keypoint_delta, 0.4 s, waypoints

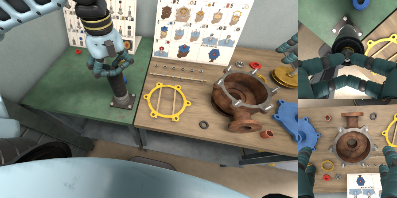R 365 168 211, 0 100 0, -98 0 21, 112, tips 19 -66 131, 19 66 131, -19 66 131, -19 -66 131. L -106 273 266, 0 100 0, 84 0 55, 6, tips 19 11 110, 19 -12 110, -19 -5 107, -19 5 107. Base. Camera 1288, 0 85 53, 100 0 0

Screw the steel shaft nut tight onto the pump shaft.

R500500500i500500500 L497501498497501494504501507t500488491i500517487m500511490r500489490 B500500500
